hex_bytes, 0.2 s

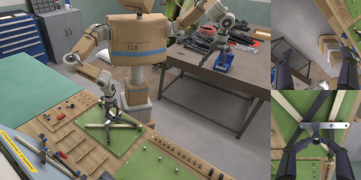R -119 818 756, 10 99 -9, 65 0 76, 24, tips 0 -19 146, 0 21 146. L 437 455 827, 0 100 0, -97 0 -24, 126, tips 0 75 146, 0 -74 147. Base. Camera 900, 2 61 79, 100 -3 0

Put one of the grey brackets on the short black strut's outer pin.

5F092683F7FD7EE7CDEE1800800800800800800800800800800800800000800800800800800800800800800
